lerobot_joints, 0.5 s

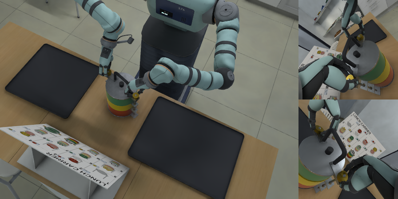R joints 117 69 -89 119 -135 83 -123, 550 -139 184, 0 0 -100, 100 3 0, 20, tips 11 24 104, 21 58 105, 5 55 105. L joints 85 37 -38 87 104 -96 26, 598 16 185, 0 0 -100, -48 88 0, 18, tips 18 -26 104, 20 -55 105, 5 -58 106. Torso joints 136. Base. Camera 1118 222 1125, -48 -13 -87, -40 91 8
{"right_j1.pos": 117.0, "right_j2.pos": 69.3, "right_j3.pos": -89.2, "right_j4.pos": 119.3, "right_j5.pos": -134.9, "right_j6.pos": 82.9, "right_j7.pos": -122.9, "right_grip.pos": 25, "right_thumb_x.pos": 10.7, "right_thumb_y.pos": 23.6, "right_thumb_z.pos": 104.3, "right_index_x.pos": 20.6, "right_index_y.pos": 58.5, "right_index_z.pos": 105.4, "right_middle_x.pos": 4.8, "right_middle_y.pos": 54.6, "right_middle_z.pos": 104.5, "left_j1.pos": 85.4, "left_j2.pos": 36.8, "left_j3.pos": -38.2, "left_j4.pos": 87.1, "left_j5.pos": 103.6, "left_j6.pos": -95.5, "left_j7.pos": 26.5, "left_grip.pos": 22, "left_thumb_x.pos": 18.2, "left_thumb_y.pos": -25.6, "left_thumb_z.pos": 104.0, "left_index_x.pos": 19.7, "left_index_y.pos": -54.9, "left_index_z.pos": 104.7, "left_middle_x.pos": 5.0, "left_middle_y.pos": -57.6, "left_middle_z.pos": 105.5, "t1.pos": 135.8, "forward.pos": 0.0, "left.pos": 0.0, "turn_left.pos": 0.0}

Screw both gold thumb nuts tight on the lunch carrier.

{"right_j1.pos": 117.4, "right_j2.pos": 68.9, "right_j3.pos": -89.5, "right_j4.pos": 119.3, "right_j5.pos": -135.4, "right_j6.pos": 83.9, "right_j7.pos": -122.0, "right_grip.pos": 31, "right_thumb_x.pos": 11.8, "right_thumb_y.pos": 22.4, "right_thumb_z.pos": 104.1, "right_index_x.pos": 20.6, "right_index_y.pos": 59.1, "right_index_z.pos": 105.4, "right_middle_x.pos": 4.8, "right_middle_y.pos": 58.6, "right_middle_z.pos": 104.5, "left_j1.pos": 85.5, "left_j2.pos": 36.4, "left_j3.pos": -37.8, "left_j4.pos": 85.5, "left_j5.pos": 105.5, "left_j6.pos": -96.2, "left_j7.pos": 23.0, "left_grip.pos": 29, "left_thumb_x.pos": 15.2, "left_thumb_y.pos": -22.6, "left_thumb_z.pos": 104.0, "left_index_x.pos": 19.3, "left_index_y.pos": -58.1, "left_index_z.pos": 104.6, "left_middle_x.pos": 4.6, "left_middle_y.pos": -59.2, "left_middle_z.pos": 105.2, "t1.pos": 135.7, "forward.pos": 0.0, "left.pos": 0.0, "turn_left.pos": 0.0}
